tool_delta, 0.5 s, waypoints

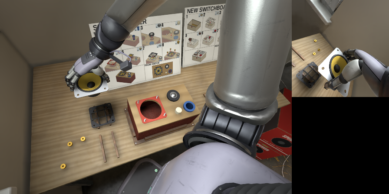R -137 393 278, -1 100 -2, -93 -1 -37, 81, tips 13 -11 102, 18 96 99, 4 96 101, -11 96 99. Base. Camera 630, 8 85 52, 100 -9 0

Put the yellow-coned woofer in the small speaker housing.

R500499499500500500499t499525503i500485505m500493501r500493502 B377439498
